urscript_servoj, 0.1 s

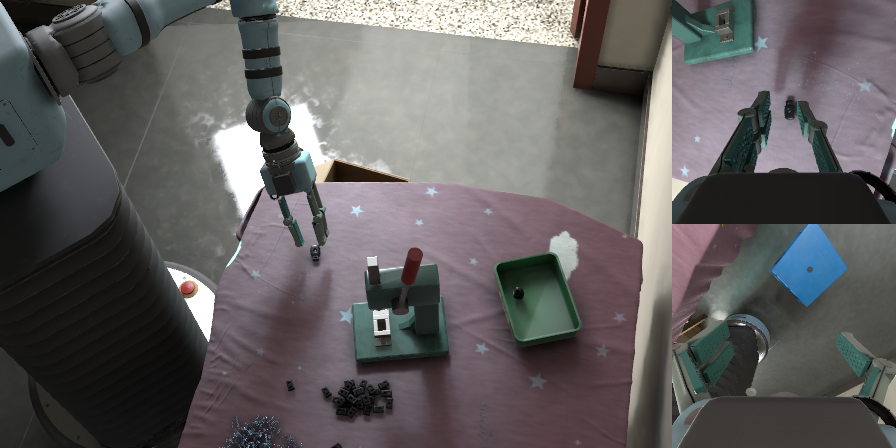R joints 68 21 46 9 -115 -16, 521 -388 275, 0 0 -100, 0 -100 0, 120. L joints -58 70 112 -5 -14 42, 250 401 60, 59 -12 -80, -49 -84 -24, 33. Torso joints 337. Camera 1072 126 1524, -48 19 -86, 52 85 -10
servoj([1.1905, 0.3750, 0.7964, 0.1506, -2.0071, -0.2860]) # right
rq_move(0) # right
servoj([-1.0038, 1.2265, 1.9546, -0.0905, -0.2525, 0.7367]) # left
rq_move(185) # left
set_torso([0.337])

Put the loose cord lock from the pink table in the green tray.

servoj([-0.9137, 1.1104, 1.9083, 0.2924, -0.2521, 0.2606]) # left
